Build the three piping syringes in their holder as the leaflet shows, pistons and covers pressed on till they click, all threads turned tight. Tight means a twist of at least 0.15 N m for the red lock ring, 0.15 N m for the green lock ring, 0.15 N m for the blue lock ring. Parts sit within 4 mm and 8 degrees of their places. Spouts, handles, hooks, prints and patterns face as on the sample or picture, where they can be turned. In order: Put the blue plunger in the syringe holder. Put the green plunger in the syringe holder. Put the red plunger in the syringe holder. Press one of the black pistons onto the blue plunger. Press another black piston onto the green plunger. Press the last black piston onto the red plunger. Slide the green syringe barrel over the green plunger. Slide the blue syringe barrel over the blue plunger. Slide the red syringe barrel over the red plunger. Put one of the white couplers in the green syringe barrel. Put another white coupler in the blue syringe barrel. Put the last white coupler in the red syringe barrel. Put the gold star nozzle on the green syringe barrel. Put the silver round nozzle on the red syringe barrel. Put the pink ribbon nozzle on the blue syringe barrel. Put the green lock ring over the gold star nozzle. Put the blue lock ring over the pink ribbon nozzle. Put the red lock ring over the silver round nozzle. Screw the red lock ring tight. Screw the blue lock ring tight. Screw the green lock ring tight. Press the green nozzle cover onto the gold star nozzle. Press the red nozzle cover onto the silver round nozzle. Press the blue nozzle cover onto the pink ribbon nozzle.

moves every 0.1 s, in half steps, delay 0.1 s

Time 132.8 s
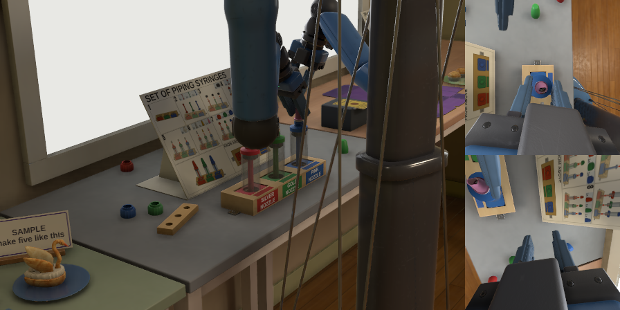C519 R538624731465593509421466551034e593610667 L540632702538587533566499425034e509611609

hold
L500488498
L500470498
L494458499
L484456497
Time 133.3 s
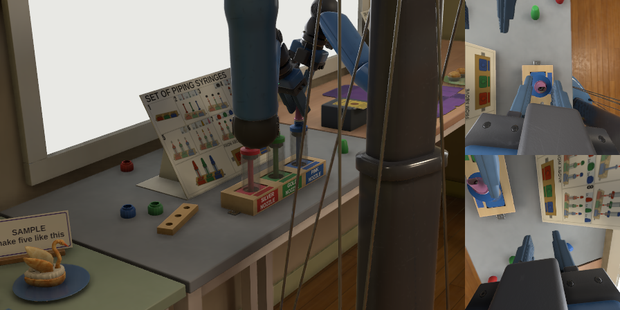C519 R538623731465593509421466551034e593610667 L540629702538587533566500425034e509611610

L461472491496492501525
L430500485489480502500
L403522477483464502500
L385534473478444505500
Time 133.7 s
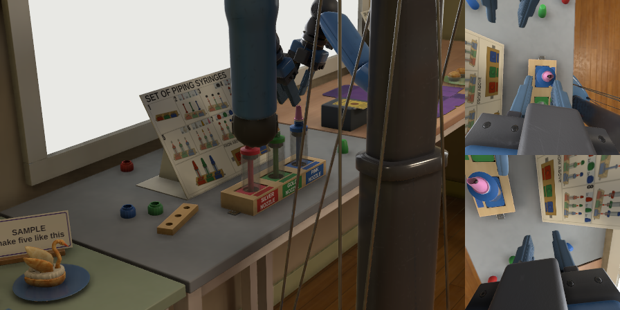C519 R539624732465593509421466551034e593610667 L531624700535588532572497430034e508611611

L378542467476430507500
L379544463478426507500
L380544459482424508500
L384544452486424509500
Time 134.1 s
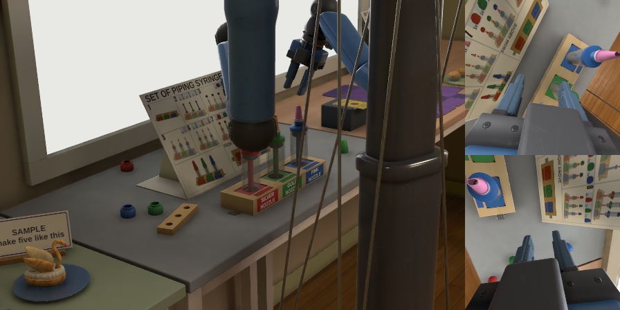C519 R538623731465593509421466551034e593610667 L505632693516594529596492473059e507611605

L388544443490424510500
L390544433493422513500
L396544426497422514500
L401542419503422513500
